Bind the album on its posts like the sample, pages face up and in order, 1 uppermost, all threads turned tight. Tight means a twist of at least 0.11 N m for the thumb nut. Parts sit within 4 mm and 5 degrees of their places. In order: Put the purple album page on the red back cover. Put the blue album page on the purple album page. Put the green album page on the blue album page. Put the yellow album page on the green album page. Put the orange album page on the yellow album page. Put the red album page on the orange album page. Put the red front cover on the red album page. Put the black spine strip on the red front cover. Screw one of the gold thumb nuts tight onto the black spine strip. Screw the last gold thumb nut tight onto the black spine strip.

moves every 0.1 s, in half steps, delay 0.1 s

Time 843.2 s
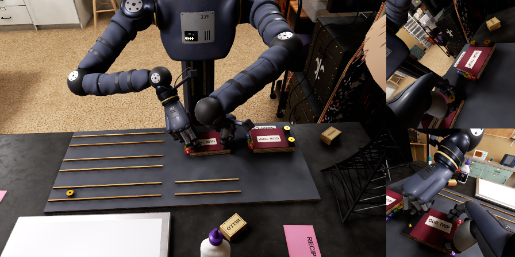C542 R496668425543590499505497400047t515516624i524578625m506578626r490540566l479539559e398642473 L521667420500600499461499408013t514468624i524439625m505440625r490457556l478458551e566605447

L503500497501396502500t501502500i500497500m500497500
L502502496501394502500e578508515
L500502497500394500500
L499502498500392500500e596498529
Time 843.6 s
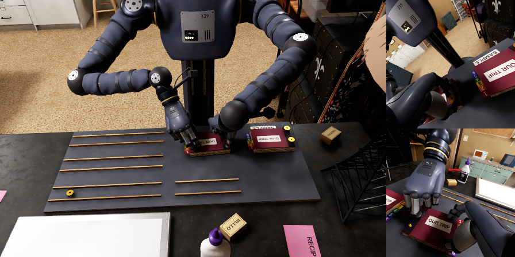C542 R496668425542591499505497400047t515516624i524578625m506578625r490540566l479539559e398642473 L521667419501600499536499407019t515470624i524436625m505436625r490457556l478458551e582606450

L500502500500392503500t500501500i500499500m500499500r500501502l500501502
L502502499500392503500m501498500r500501504l500501503e598486545
L502502499498392501500t500502500i499499500r500503505l501503504
L499500498498394501500r500501506l501501505
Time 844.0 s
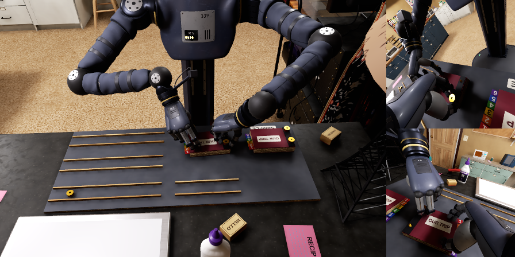C542 R496668425542591499505497400047t515516624i524578625m506578625r490540566l479539559e398642473 L521668420501600500588499453020t515471624i524435625m506435625r490458558l478459553e597605456

L497500500500410503500l500500503e543446532
L498500501500428503500r500499503l500500503
L499500498500436500500r500500502
L499502498500442500500r500500502l501501502e485430504
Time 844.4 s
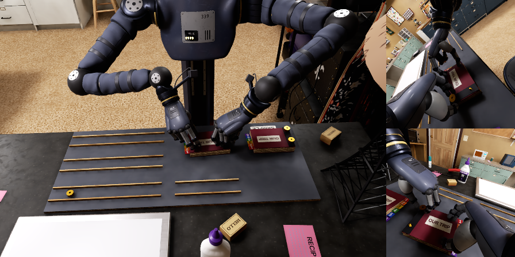C542 R496668425542591499505497400047t515516624i524578625m506578625r490540566l479539559e398642473 L521667420501600500598500519022t515472624i523435625m506434625r490459563l478460557e607594464

L499502498500448500500e484440503
L500502500501452502500r500500501e494476502
Rm499504502 L500502500501452502500e507510502
L500502497500452500500e513534500
